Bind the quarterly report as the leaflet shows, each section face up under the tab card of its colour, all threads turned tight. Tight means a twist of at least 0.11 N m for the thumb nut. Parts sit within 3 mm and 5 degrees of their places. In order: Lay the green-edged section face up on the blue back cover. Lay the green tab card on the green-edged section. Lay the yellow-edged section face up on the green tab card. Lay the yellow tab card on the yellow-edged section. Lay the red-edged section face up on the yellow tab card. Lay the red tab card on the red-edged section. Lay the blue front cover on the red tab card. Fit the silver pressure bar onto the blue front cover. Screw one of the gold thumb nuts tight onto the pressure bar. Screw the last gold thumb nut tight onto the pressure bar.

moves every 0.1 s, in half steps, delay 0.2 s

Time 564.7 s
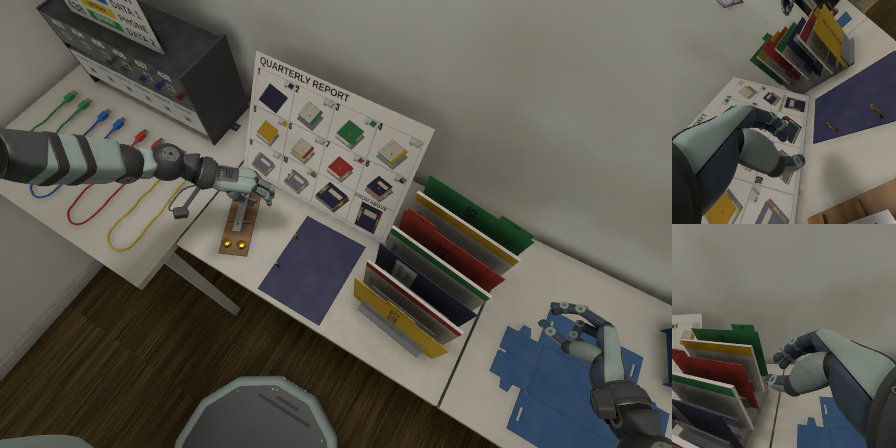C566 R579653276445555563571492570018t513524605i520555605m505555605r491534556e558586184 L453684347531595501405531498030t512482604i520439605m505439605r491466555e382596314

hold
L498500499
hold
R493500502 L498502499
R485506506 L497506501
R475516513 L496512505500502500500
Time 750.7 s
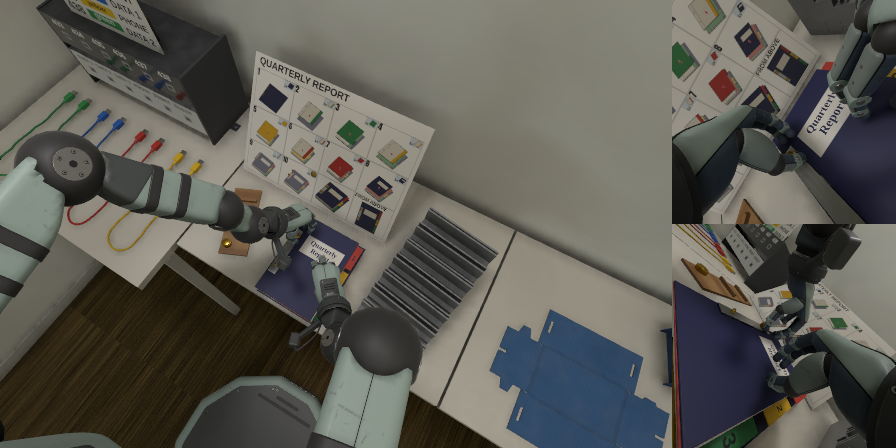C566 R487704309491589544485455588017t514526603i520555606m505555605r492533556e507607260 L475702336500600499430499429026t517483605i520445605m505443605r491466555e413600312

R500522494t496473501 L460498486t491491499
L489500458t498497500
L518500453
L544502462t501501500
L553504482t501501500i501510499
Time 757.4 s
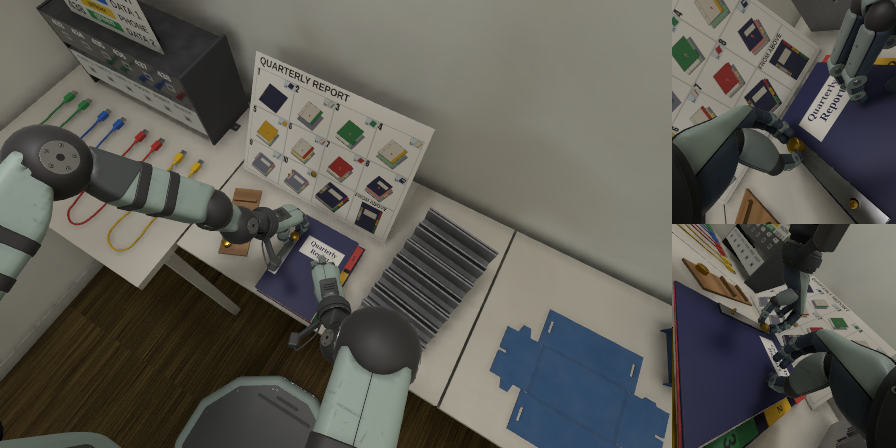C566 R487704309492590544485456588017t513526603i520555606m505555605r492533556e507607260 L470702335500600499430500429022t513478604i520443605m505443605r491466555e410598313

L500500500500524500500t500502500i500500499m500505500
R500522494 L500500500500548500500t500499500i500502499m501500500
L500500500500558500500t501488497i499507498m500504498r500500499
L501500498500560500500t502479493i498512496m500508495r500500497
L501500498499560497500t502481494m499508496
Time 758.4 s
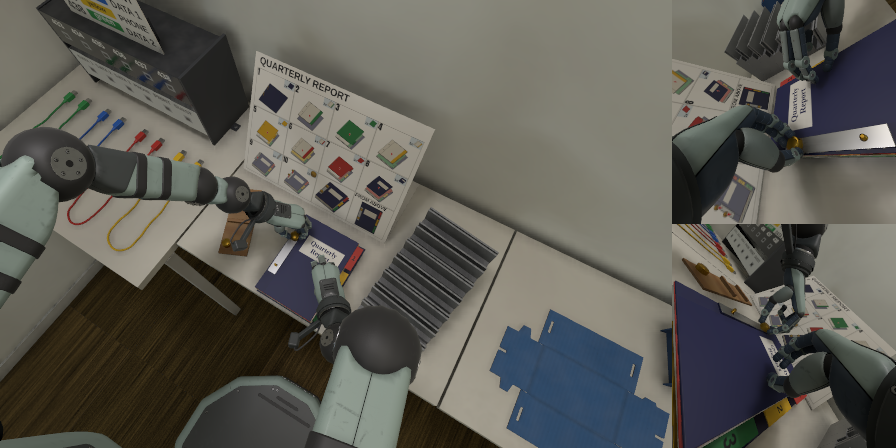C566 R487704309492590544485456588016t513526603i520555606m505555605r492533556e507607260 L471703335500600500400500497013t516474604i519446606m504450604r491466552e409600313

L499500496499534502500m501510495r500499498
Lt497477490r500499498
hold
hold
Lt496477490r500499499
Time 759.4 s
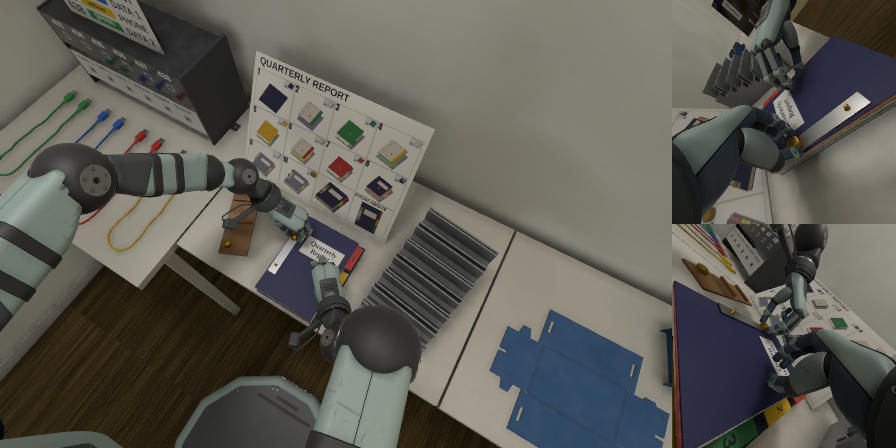C566 R487704309491590544485456588017t513526604i520555606m505555605r492533556e507607260 L471703335500600500406500534013t516474604i522447606m504449605r491464548e413606311

Rt498476502 L499496497t500501500
Li500499499m500499499
Lt500501500m500499500
Lt500504500i500496500m500497500
Rt498475502 L501500498t500503500i500497500m500497500
Lm500497499
hold
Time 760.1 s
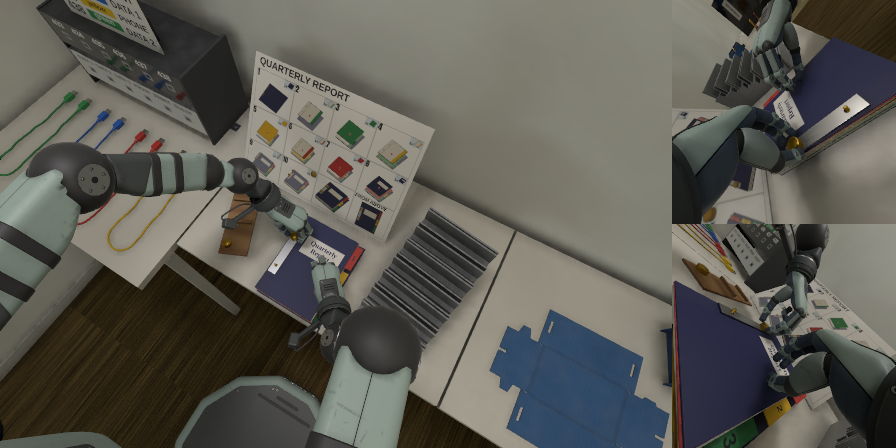C566 R487704309492590544485456588016t513526604i520555606m505555605r492533556e507607260 L471702335500600500406500534018t516476604i522444606m504446605r491465548e413605311

L500494500t499503500i499497500m501497500r500500503
L500480500t498505500i499496500m501495501r500501505
L497472501500496500500t497505500i499496500
L492468499500490500500i499498500r500501504
Rt498474501 L482476498500482500500r500500503e474464508
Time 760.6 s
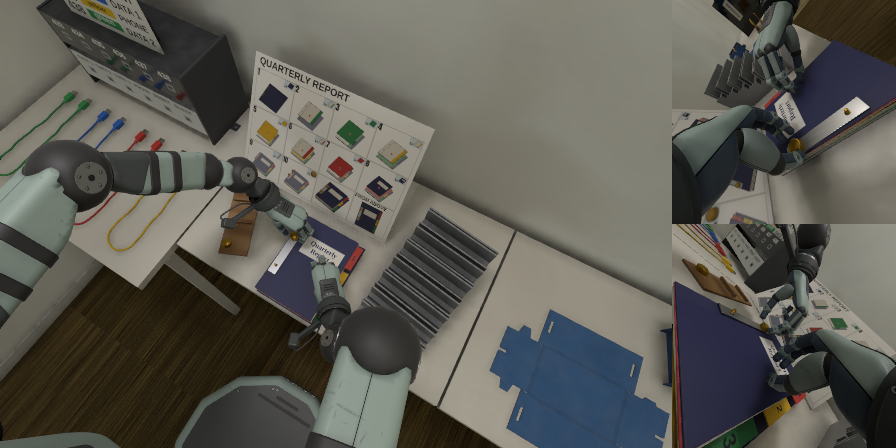C566 R487704309491590544485456588016t513526604i520555606m505555605r492533556e507607260 L470700335500600500406500534027t515480604i521440606m505441605r491466550e412603312

L473488499500474500500e465472509
L468496500500468500500
L466498501500464500500r500500501
Rt498474500 L465500499500464500500
L465500499500464500500
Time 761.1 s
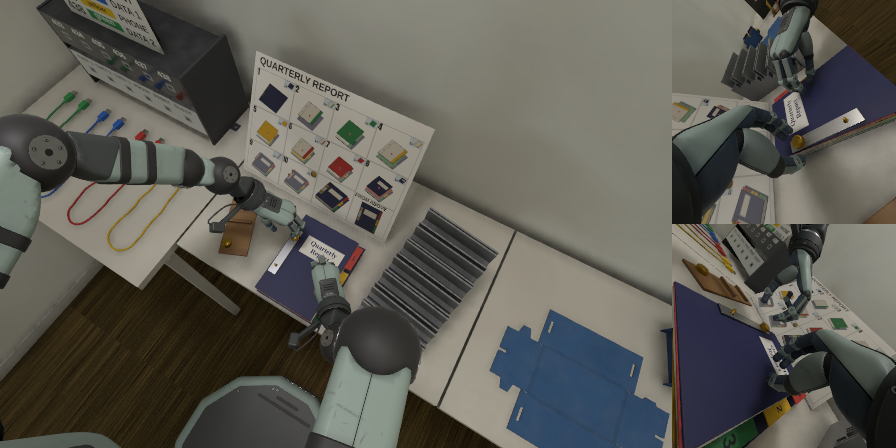C566 R487704309491590544485456588016t513526604i520555606m505555605r492533556e507607260 L465695334500600500401500515032t513483604i520438606m505439605r491466555e405594314

L465502499501464503500
L466500499502466501500
L466500499500466500500
L466498499500464500500
L465500497499464502500
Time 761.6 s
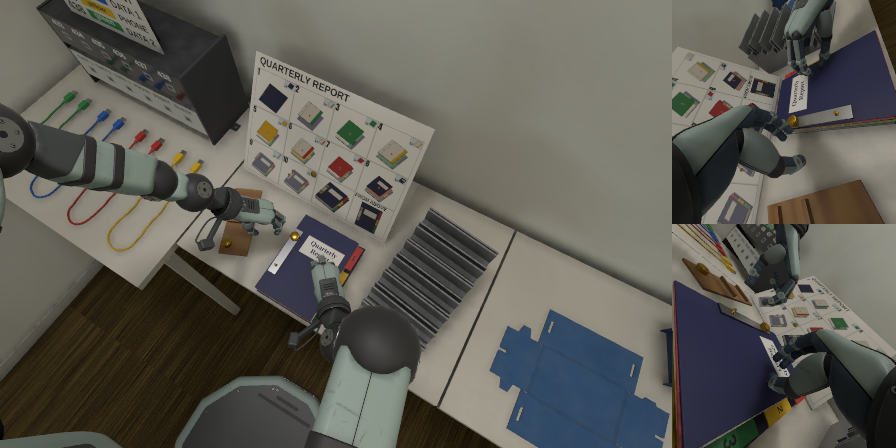C566 R487704309492590544485456588017t513525603i520555606m505555605r492533556e507607260 L454695334500600500402500480032t513483604i520438606m505439605r491466555e396589314

R502522494 L467500497500466500500
Rt499475502 L466500499500466500500
L466500499499464502500e475502500
L466502499501466503500
L465504499502470501500
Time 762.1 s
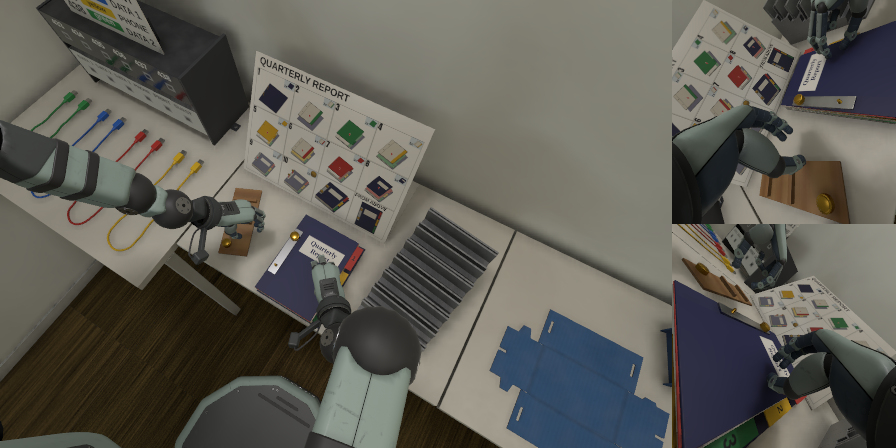C566 R487704309492590544485456588017t513525603i520555606m505555605r492533556e507607260 L445695334500600500414500448032t513483604i520438606m505439605r491466555e388587314

Rt498476503 L462508500500478500500
L458514500500486500500
R500522494 L460516499
R500522494 L469514498500498500500
L482510498
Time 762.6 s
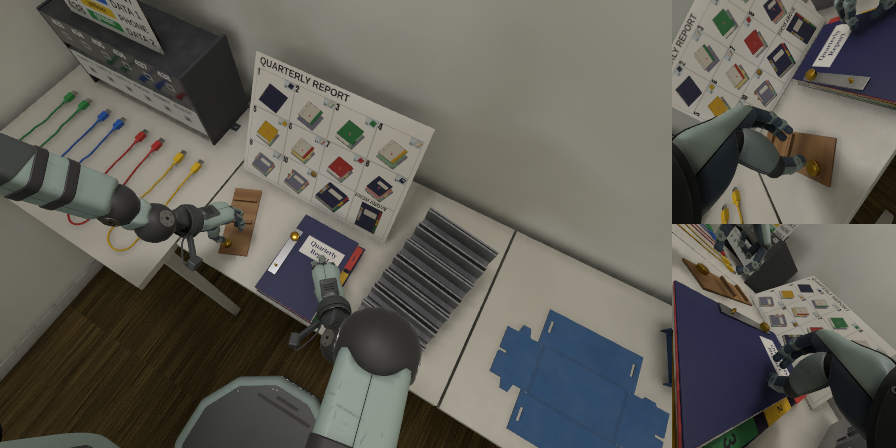C566 R487704309491590544485456588016t513526604i520555606m505555605r492533556e507607260 L434697334500600501430500429032t513483604i520438606m505439605r491466555e381588314

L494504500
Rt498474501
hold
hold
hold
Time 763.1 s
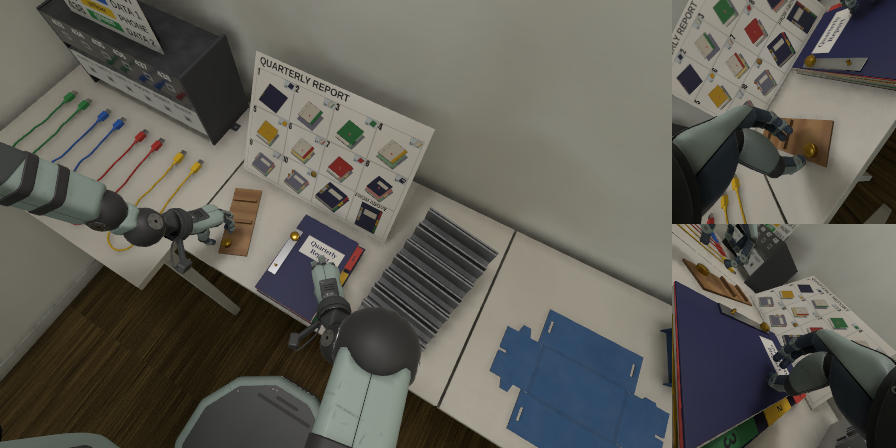C566 R487704309491590544485456588016t513526604i520555606m505555605r492533556e507607260 L429699333500600501431500428032t513483604i520438606m505439605r491466555e378589313

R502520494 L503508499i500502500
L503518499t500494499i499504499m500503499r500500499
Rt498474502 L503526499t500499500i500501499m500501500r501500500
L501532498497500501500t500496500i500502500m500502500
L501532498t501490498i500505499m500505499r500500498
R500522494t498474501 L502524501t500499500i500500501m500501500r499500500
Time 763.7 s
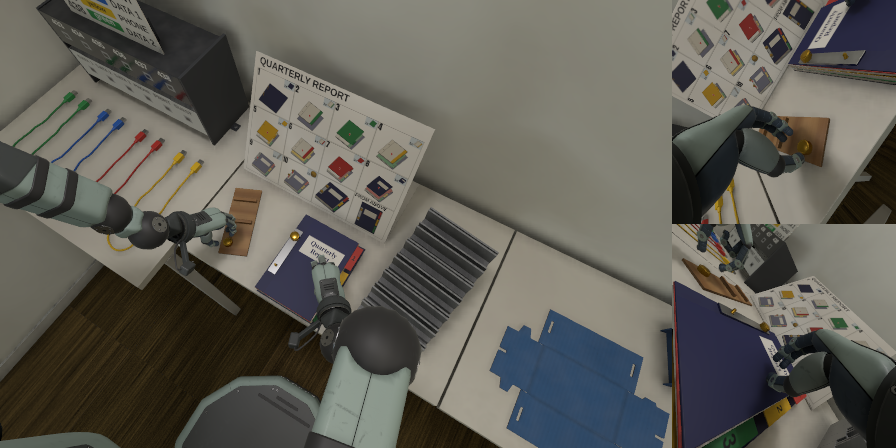C566 R487704309491590544485456588016t513526604i520555606m505555605r492533556e507607260 L429704333500600500431500428027t513481604i520441605m505440605r492466555e379592314

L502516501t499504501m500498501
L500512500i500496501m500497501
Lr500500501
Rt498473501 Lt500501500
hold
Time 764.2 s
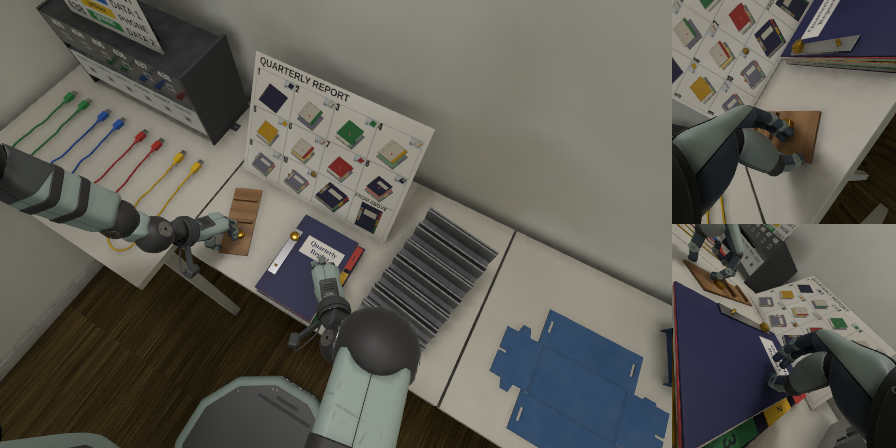C566 R487704309492590544485456588016t513526604i520555606m505555605r492533556e507607260 L429709333500600499431499428027t512481605i520441606m505440605r491466555e381597315

hold
L501488498
L503478499500502500500
Rt498473500 L511476506500508500500
L521480513500514500500
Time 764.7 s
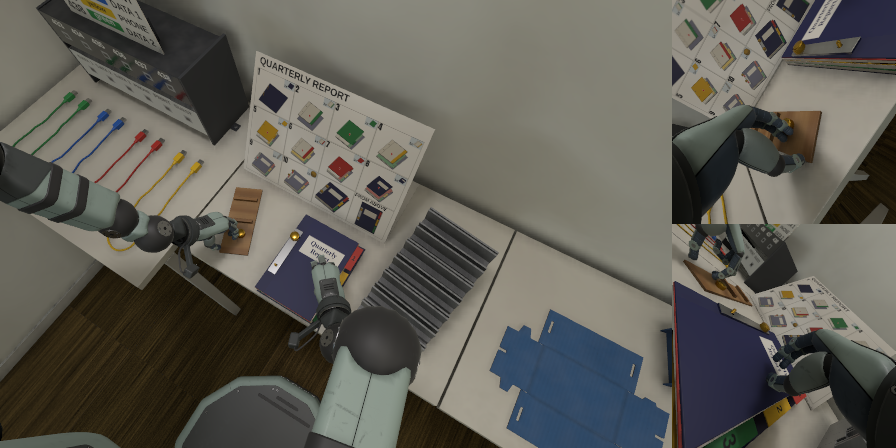C566 R487704309492590544485456588016t513526604i520555606m505555605r492533556e507607260 L429707333500600500430499428028t512481604i520440606m505440605r491466556e381596315

L531490521500520500500
L536502525500522500500
Rt499475502 L526514517500516500500
L513522506
L506520502500502500500
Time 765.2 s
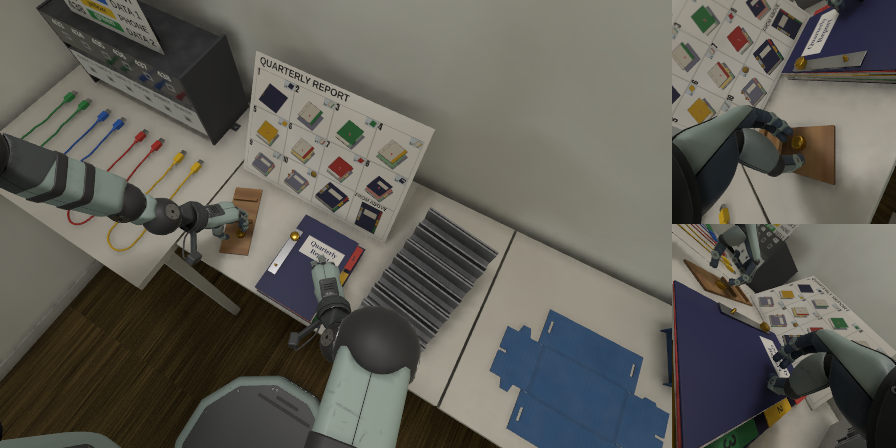C566 R487704309492590544485456588017t513525603i520555606m505555605r492533556e507607260 L435705339500600500420500440028t512481604i520440606m505440605r491466556e385594315

Rt498476502 L502514501
L501508498
hold
hold
Lt500498500i500503500m500502500
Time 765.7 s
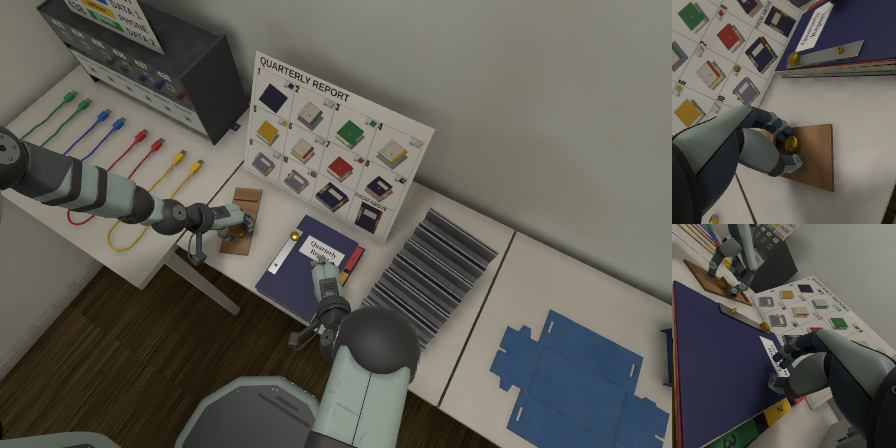C566 R487704309492590544485456588017t513525603i520555606m505555605r492533556e507607260 L436709339500600499419499441028t512481604i520440606m505440605r491466556e387598315

Lt500495500i500506500m500505500
Rt498477503 Li500506500m500505500
Lt500495500i500507500m500505500
R502522494 Lt500496500i500507500m500505500
Lt500499500i500507499m500505500
Li500503499m500501500
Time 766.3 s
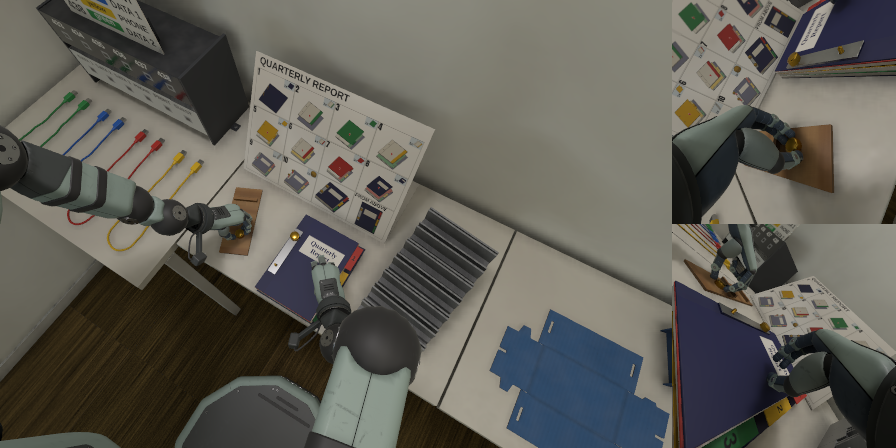C566 R487704309492590544485456588016t513526604i520555606m505555605r492533556e507607260 L436709339500600500419499441017t513476605i520447606m505446605r491466556e387598315

R501522496t498475502 Lt501491497i499504498m500502498r500500499
Rt498475501 Lt502484496i499505498m500504498r500500497
Rt498474501 Lt502482494i498508497m500506497
L502500501t502484495m499507497
R500520494 Li498509497m499508497r500500498
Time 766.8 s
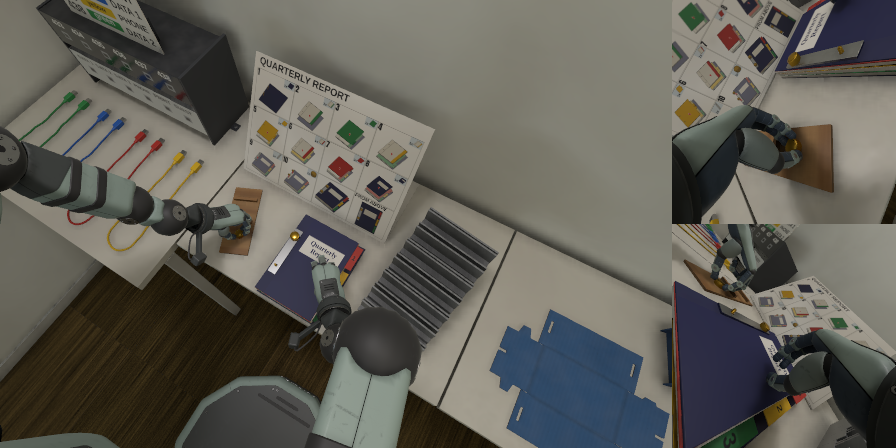C566 R487704309491590543485456588016t513526604i520555606m505555605r492533556e507607260 L436709339500600500419499441014t512475604i520449606m506447605r491466554e387598315

Lr500500498
Lr500500498
L501498498r500500498
L500488500
L502474501r500499498
L506458496e488468498
